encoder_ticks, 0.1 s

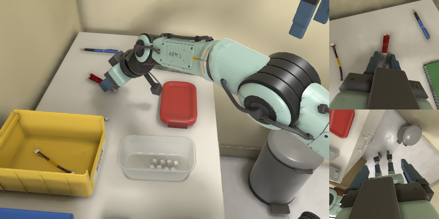R joints -44 16 -16 86 -18 81 31, 342 -61 257, 0 0 -100, 0 -100 0, 94. L joints -2 62 -7 41 -38 30 33, 689 242 25, 64 17 -75, 25 -97 0, 34. Torso joints 283. Camera 144 543 532, 51 -49 -71, -66 -75 4
1545,2228,1868,3031,1849,2970,2396,94,2024,2756,1969,2519,1618,2388,2426,34,283

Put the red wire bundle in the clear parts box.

1545,2228,1868,3031,1849,2970,2396,94,2031,2774,1977,2491,1622,2394,2414,34,283
